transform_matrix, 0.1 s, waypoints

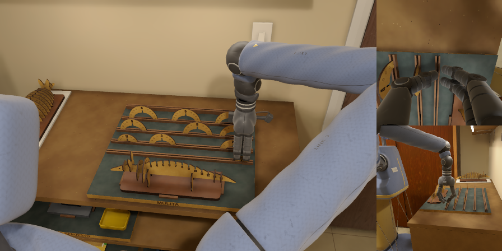R 700 -330 72, -7 0 -100, -100 2 7, 5, tips 0 -14 174, 15 14 176, -15 14 176. Base. Camera -147 -307 905, 75 14 -65, 15 -99 -4
matrix: -0.022 -0.997 -0.073 0.700 -1.000 0.022 -0.004 -0.330 0.005 0.073 -0.997 0.072; gripper: 0.005; thumb: 0.000 -0.014 0.174; index: 0.015 0.014 0.176; middle: -0.015 0.014 0.176
base: 0.000 0.000 0.000

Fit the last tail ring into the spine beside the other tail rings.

matrix: -0.022 -0.998 -0.066 0.701 -1.000 0.023 -0.005 -0.332 0.007 0.066 -0.998 0.057; gripper: 0.013; thumb: 0.000 -0.019 0.177; index: 0.015 0.017 0.178; middle: -0.015 0.018 0.178
